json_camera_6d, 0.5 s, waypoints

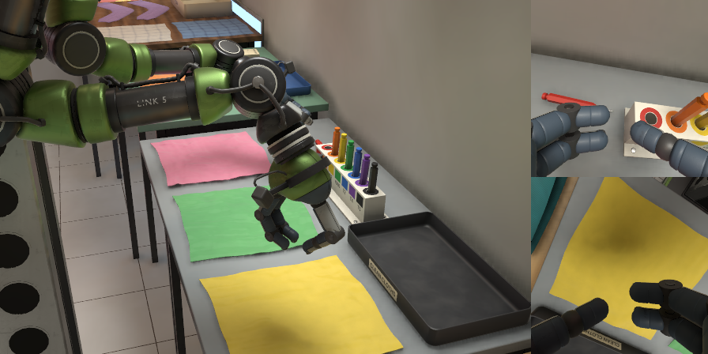R 47 102 866, 1 89 46, -79 -28 55, 17, tips 0 -18 129, 12 17 131, -12 17 131. L 99 -126 1383, 76 49 42, 28 33 -90, 17, tips 0 17 129, 12 -16 131, -12 -16 131. Base. Camera 634, 0 -89 -46
{"right": {"position": [0.047, 0.102, 0.866], "rotation": [-0.613, 0.366, -0.700, -0.790, -0.276, 0.548], "gripper": 0.017, "thumb": [0.000, -0.018, 0.129], "index": [0.012, 0.017, 0.131], "middle": [-0.012, 0.017, 0.131]}, "left": {"position": [0.099, -0.126, 1.383], "rotation": [0.579, -0.808, -0.109, 0.285, 0.326, -0.902], "gripper": 0.017, "thumb": [0.000, 0.017, 0.129], "index": [0.012, -0.016, 0.131], "middle": [-0.012, -0.016, 0.131]}, "base": [0.000, 0.000, 0.000]}

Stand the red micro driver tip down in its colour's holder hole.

{"right": {"position": [0.047, 0.102, 0.866], "rotation": [-0.613, 0.366, -0.700, -0.790, -0.276, 0.548], "gripper": 0.017, "thumb": [0.000, -0.018, 0.129], "index": [0.012, 0.017, 0.131], "middle": [-0.012, 0.017, 0.131]}, "left": {"position": [0.111, -0.141, 1.429], "rotation": [0.499, -0.741, 0.450, 0.753, 0.114, -0.648], "gripper": 0.017, "thumb": [0.000, 0.017, 0.129], "index": [0.012, -0.017, 0.131], "middle": [-0.012, -0.016, 0.131]}, "base": [0.000, 0.000, 0.000]}
